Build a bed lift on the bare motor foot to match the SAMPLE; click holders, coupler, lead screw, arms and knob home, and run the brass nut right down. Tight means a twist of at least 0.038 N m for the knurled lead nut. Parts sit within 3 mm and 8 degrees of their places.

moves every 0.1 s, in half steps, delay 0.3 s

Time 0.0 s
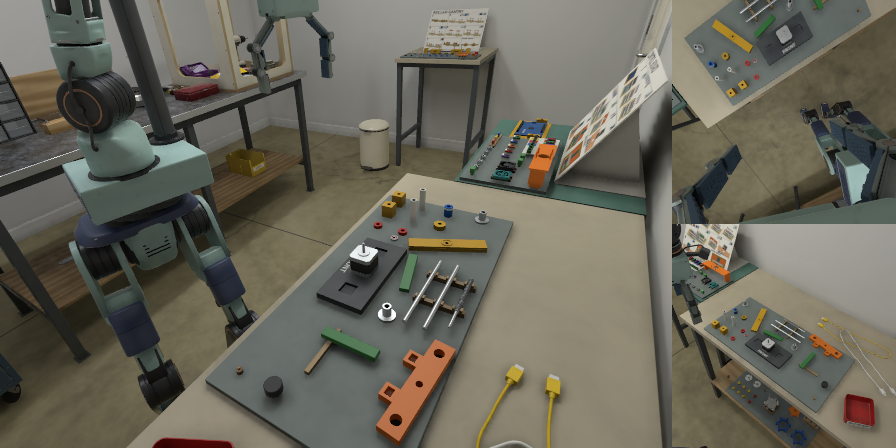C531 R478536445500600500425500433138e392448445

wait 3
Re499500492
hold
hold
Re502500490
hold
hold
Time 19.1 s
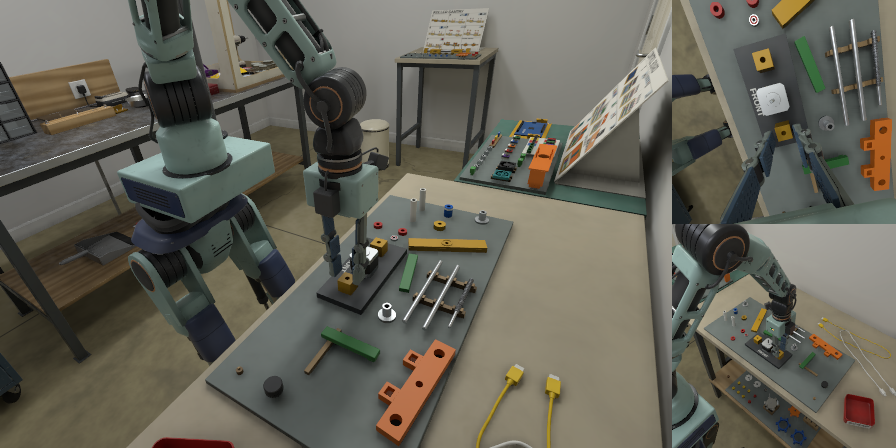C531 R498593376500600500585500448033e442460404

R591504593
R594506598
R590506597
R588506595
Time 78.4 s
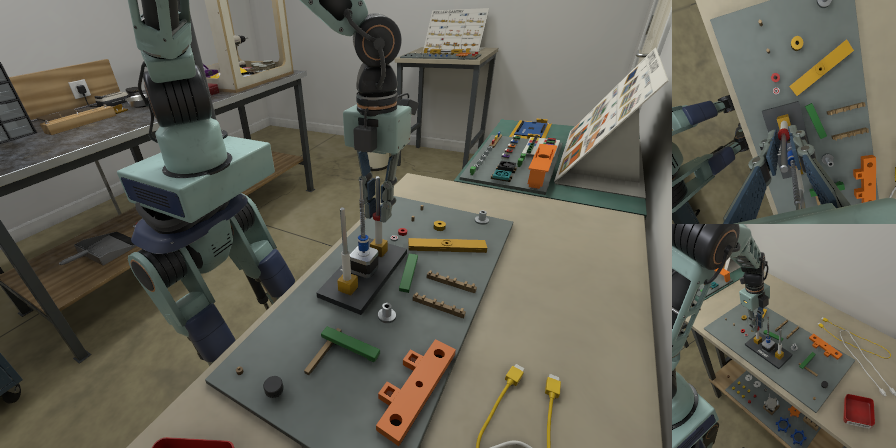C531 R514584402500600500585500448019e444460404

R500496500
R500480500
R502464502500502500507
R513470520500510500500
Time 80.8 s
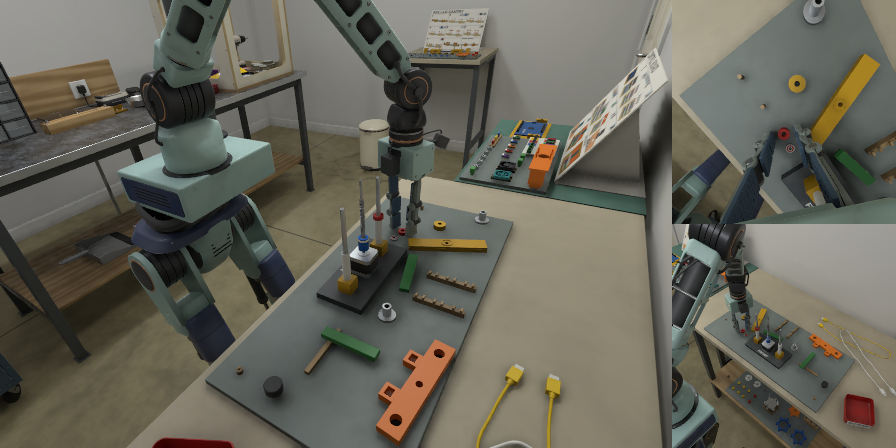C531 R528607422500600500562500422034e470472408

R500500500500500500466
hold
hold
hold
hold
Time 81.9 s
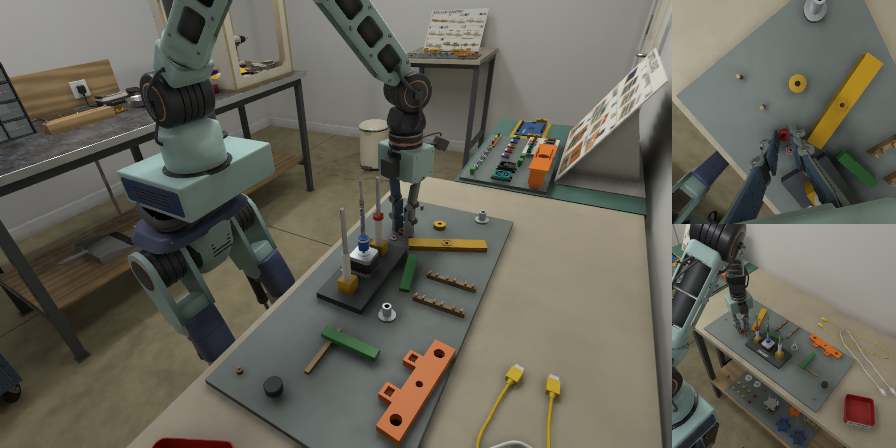C531 R528607422500600500562500422019e470472408

R500416500
R500400500
R498386498
R490384486502498500500
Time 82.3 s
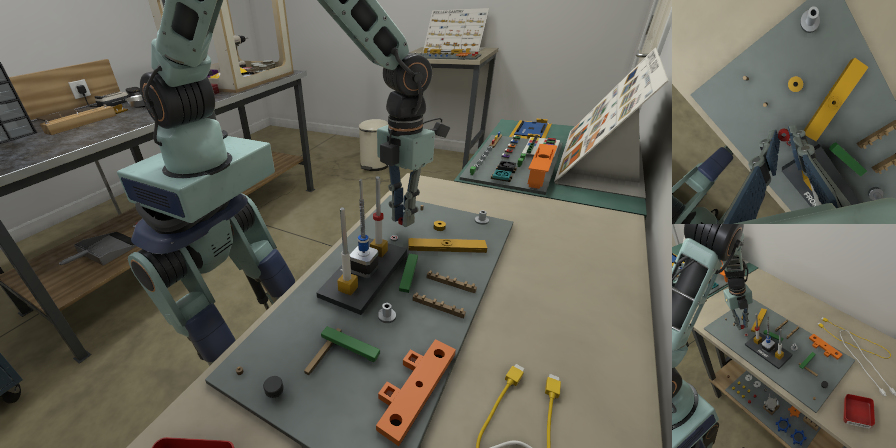C531 R528596422501600500562500422019e462466409

R480390471502494500500
R465404450502488502500
R454420430500484502500
R444440414500482502500
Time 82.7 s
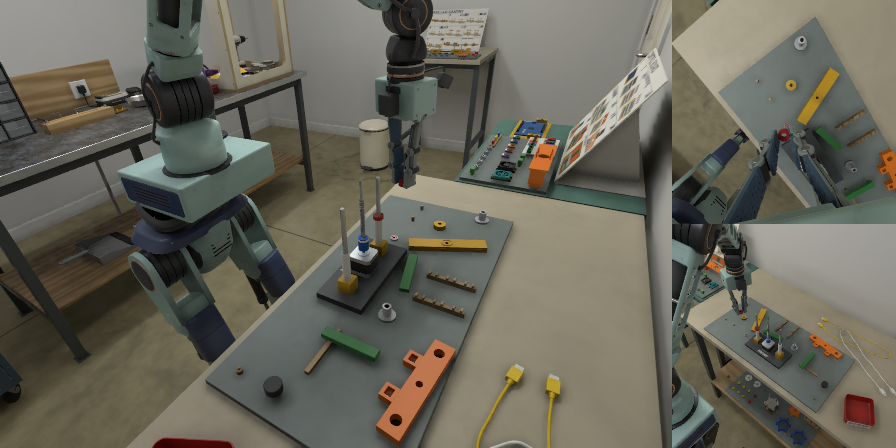C531 R527574421502600500562499422019e451459414

R438458407500480502500
R436468403500478502500
R436470401500478502500e463494502
R438482405500480502500e471498493
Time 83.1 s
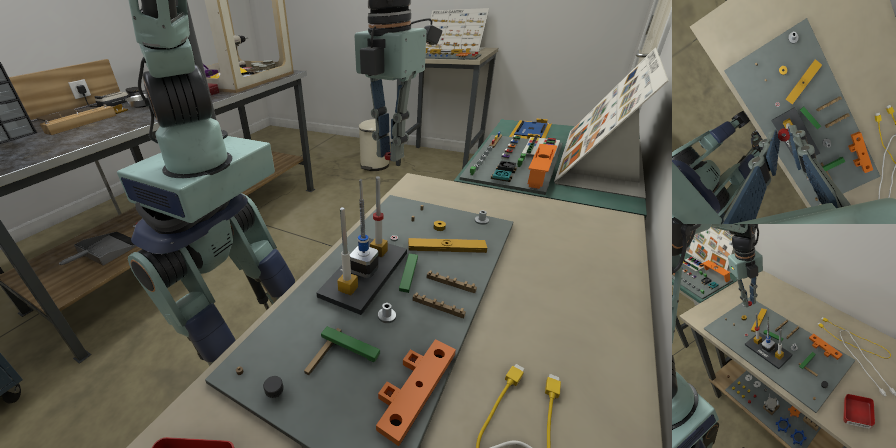C531 R516555404502600500572499431019e434451420

R441498410498482502500
R457528437498486502500
R475552466498492502500
R490552484
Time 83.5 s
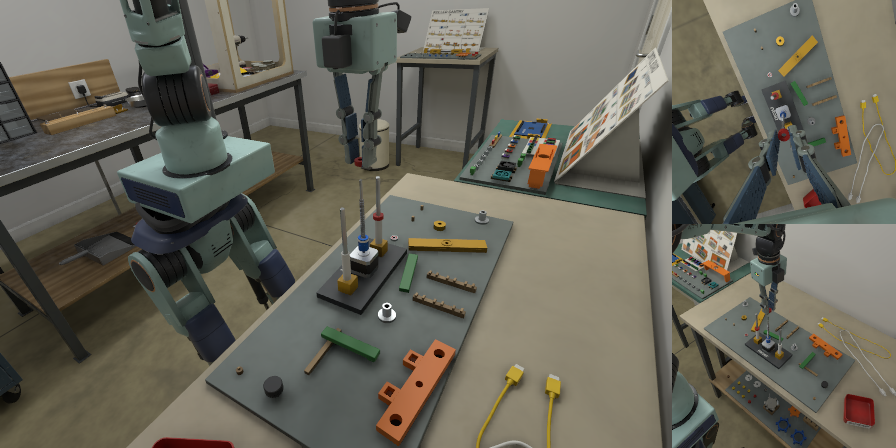C531 R504550385501600501581499442019e428450420

R499538496
R500520500
hold
hold
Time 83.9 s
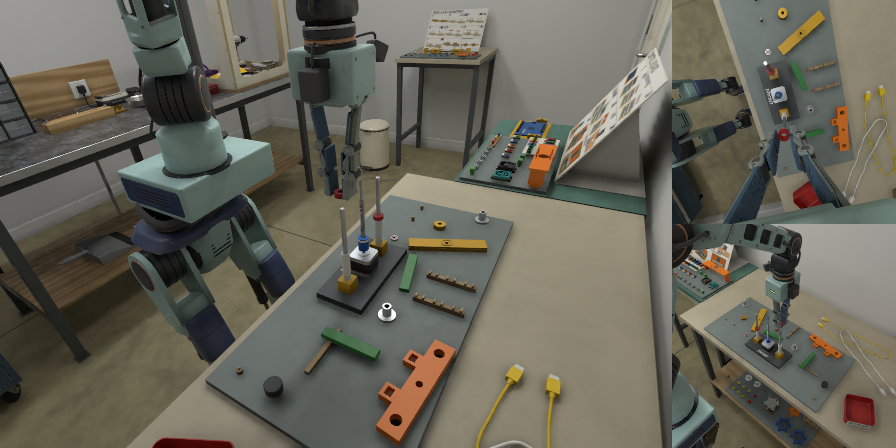C531 R498559376500600500585500447019e428452414

hold
R502504500
R500508500
R500508500
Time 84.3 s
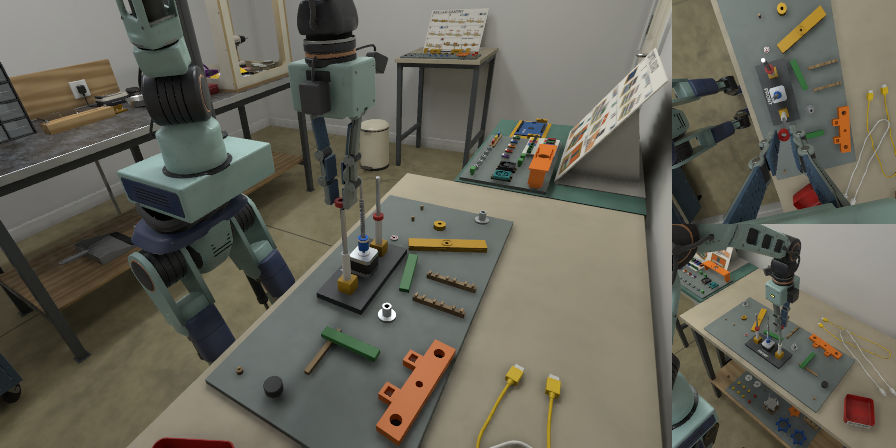C531 R498561376501600500585499447019e428452414

R500508500
R500510502
R500510500
R500506500
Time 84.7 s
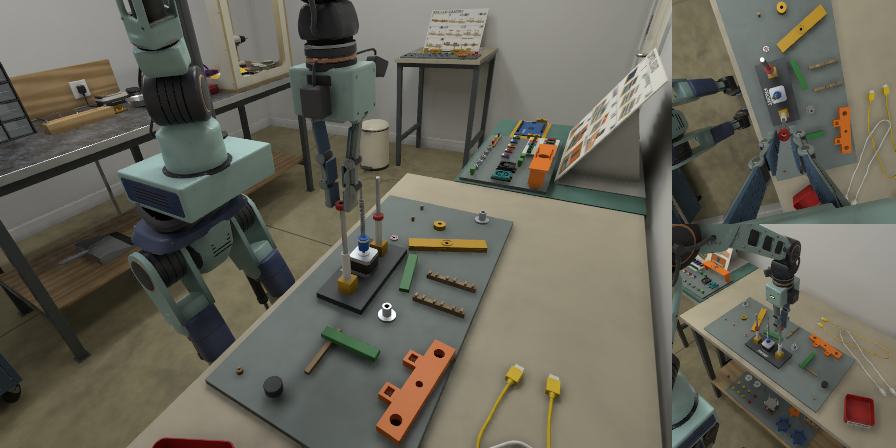C531 R498562376501600500585499447019e428453413

hold
hold
hold
R500516500
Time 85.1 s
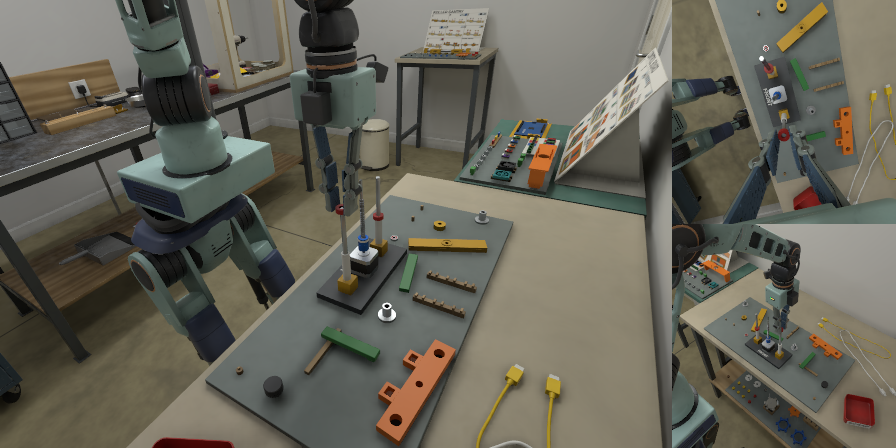C531 R498564376500600500585499447019e429453413

R500536500
R500552500
R500562500
R500560500
R500552500
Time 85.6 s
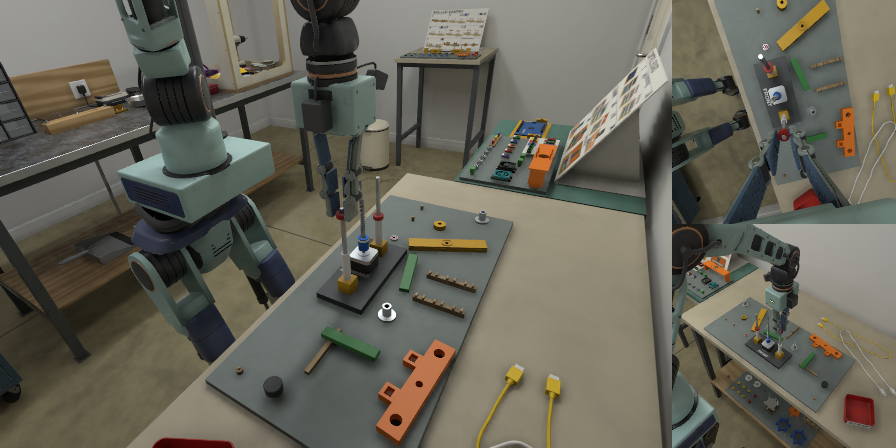C531 R498569376500600500585500447019e430455409

R500538500
R500526500
R500512500
hold
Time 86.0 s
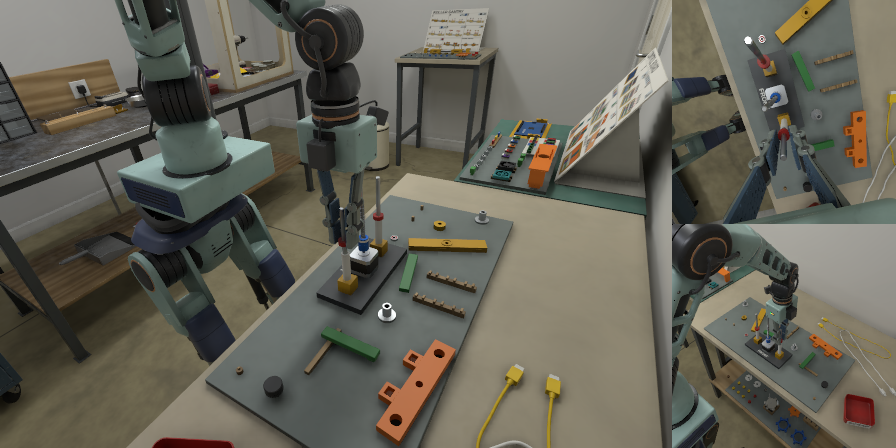C531 R498581376500600500585500447019e433457404

R500502500
hold
R500502500500500500515
R500502500500500500508
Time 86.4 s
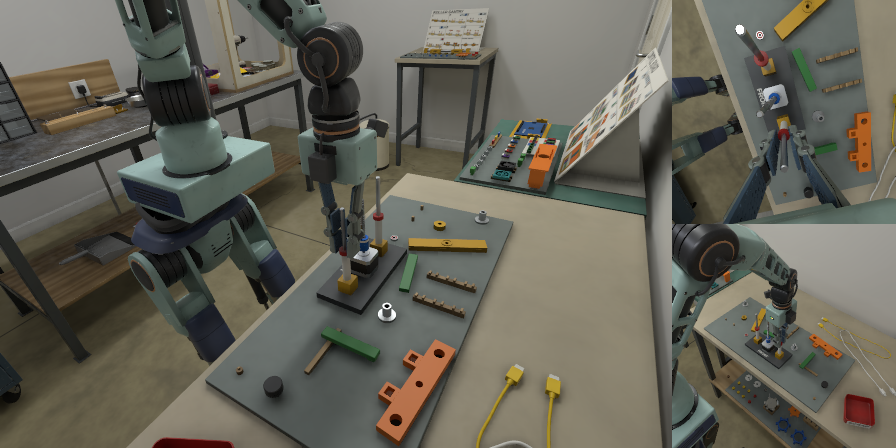C531 R498584376500600500585499447019e434458402

hold
hold
R500496500
R500476500
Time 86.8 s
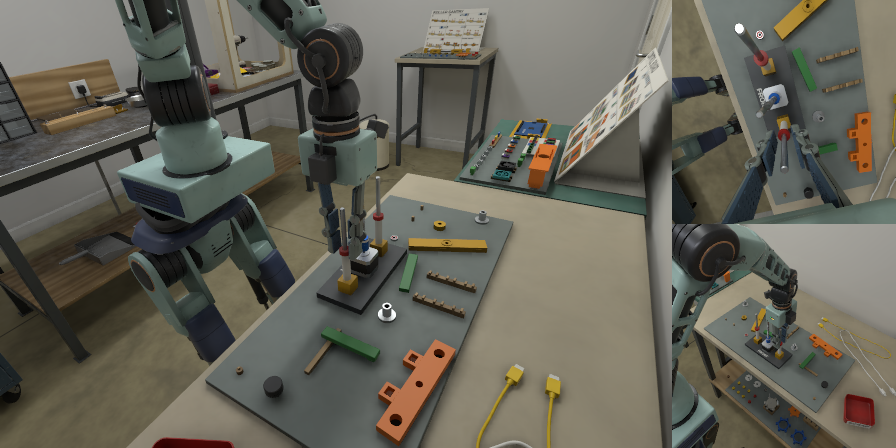C531 R498584376500600500585499447027e434459402

R500452500
R500428500
R502410500
R504390503
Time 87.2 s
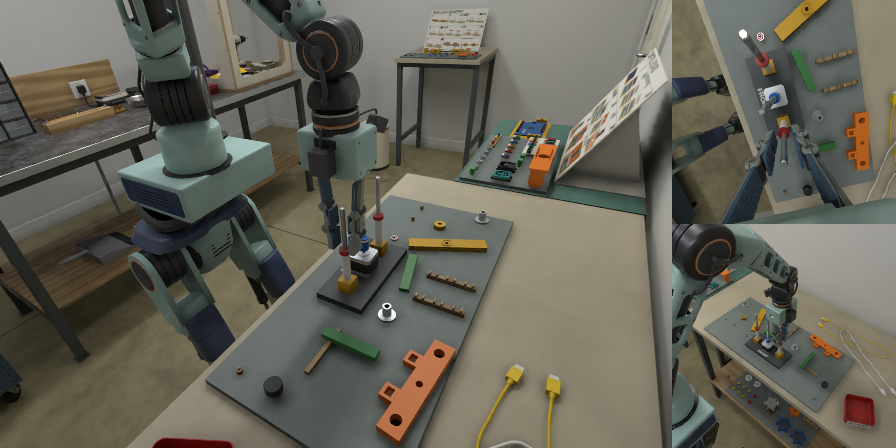C531 R498579376501600499585499447027e432457405

R507386507502498500503e481480546
R533400523e494490525
R560434542
R582488557
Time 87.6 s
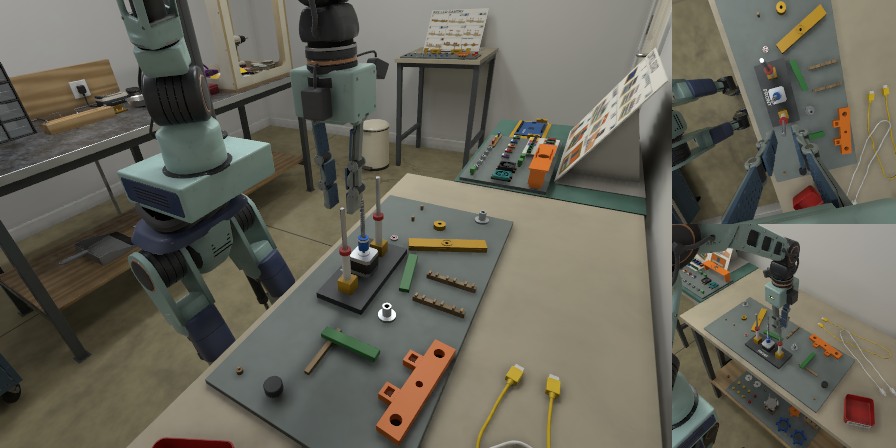C531 R498559376501600499585499447027e429452414

R589536562
R591560565
R591564565
R591566565
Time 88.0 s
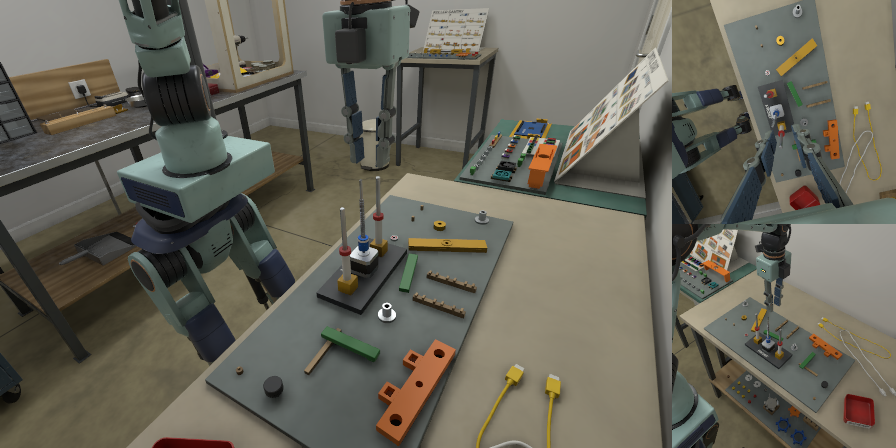C531 R512550386501600500585499448030e431452416

R591566565
R589566562
R587566562
R589568564
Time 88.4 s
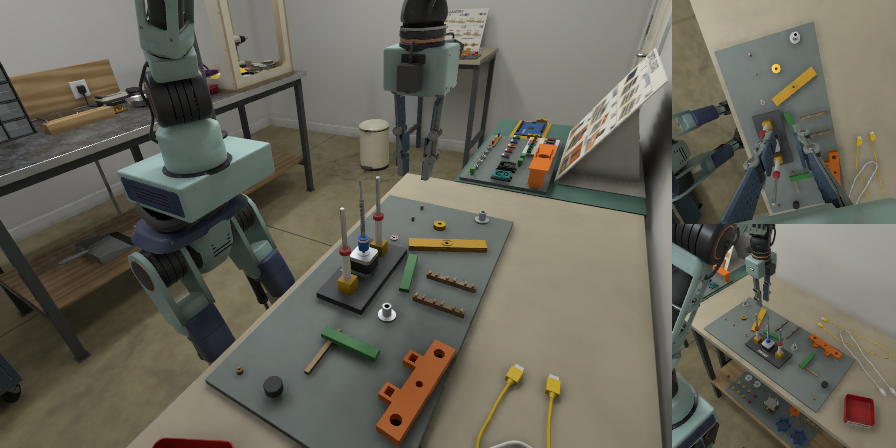C531 R534565402500600500585501448030e452463405

R589566562
R589566564
R587564562
R579558555
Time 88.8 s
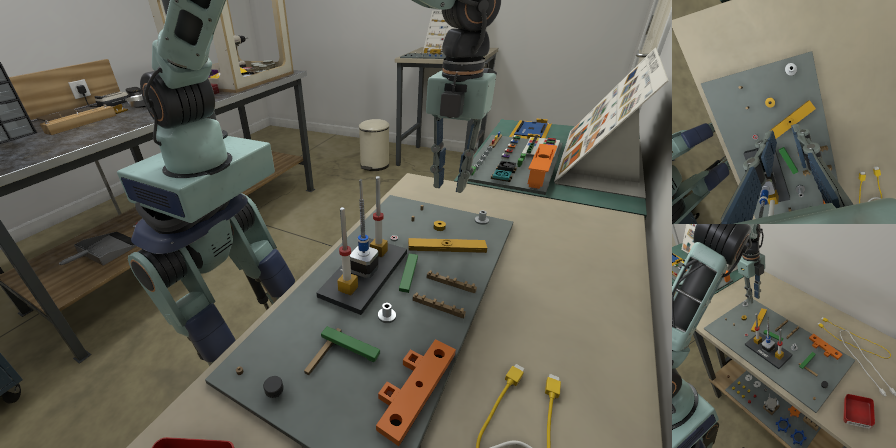C531 R551578414499600501585501448030e467472405

R566552547
R544546531
R524538516
R512522504
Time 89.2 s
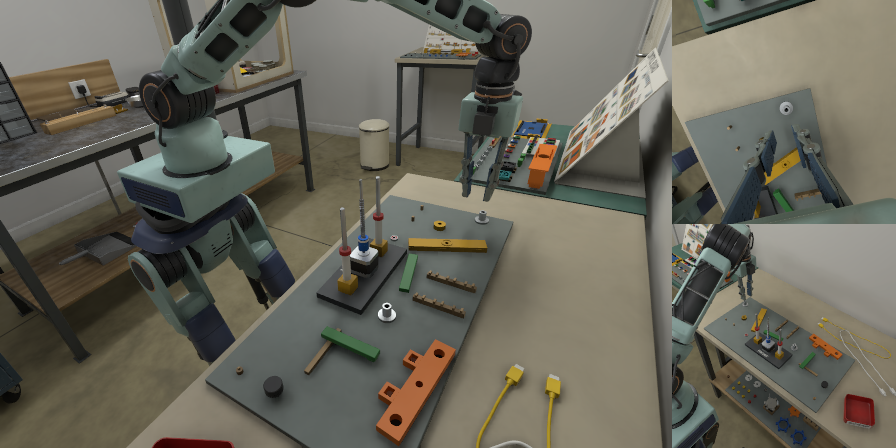C531 R568591427499600501585501448030e486488411

R504508501
hold
hold
R500520502
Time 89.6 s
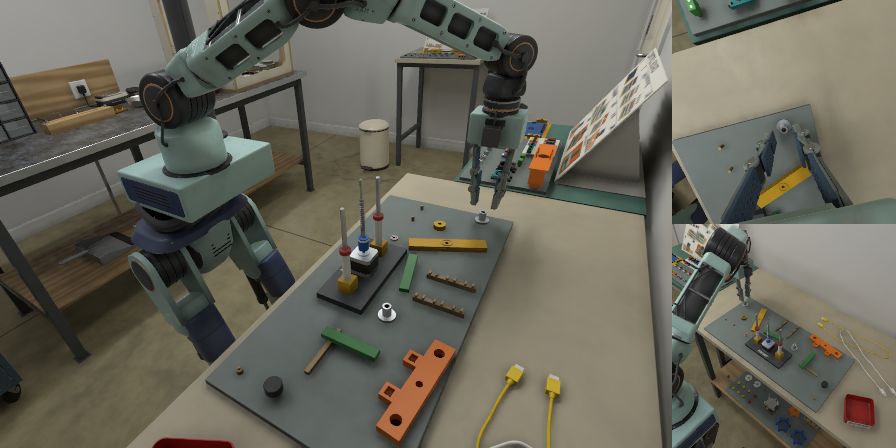C531 R573597430500600500585500448030e492495414

R500540502e505520491
R500542502502502500500
R498528500
R498516498
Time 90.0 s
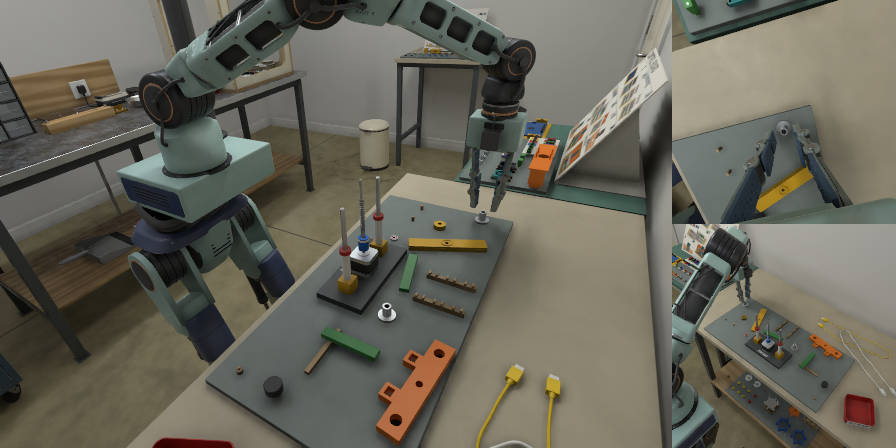C531 R573602430500600500585500448030e493497414

hold
hold
R500498500500500500470
hold
